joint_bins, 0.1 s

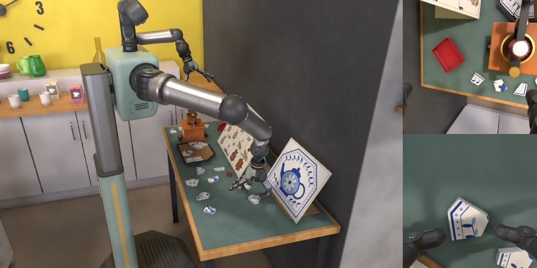R joints 85 60 -122 95 -54 -3 -8, 450 -394 32, -4 4 -100, -67 74 5, 49, tips 0 -34 130, 23 103 129, 0 33 132, -23 103 129. L joints 121 78 -112 119 -74 8 121, 493 357 325, 28 -21 -94, -93 16 -32, 126, tips 0 76 145, 23 -103 129, 0 -74 147, -23 -103 129. Torso joints 831. Base. Camera -192 -1390 903, 33 84 -44, 92 -38 -3

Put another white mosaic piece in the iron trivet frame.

127 127 128 126 128 129 128 101 128 128 128 128 128 128 128 128 128 128 128 128 128 128 128 128 128 128 128 255 128 128 128 128 128 128 128 128 128 128 128 128 128 128 128 128
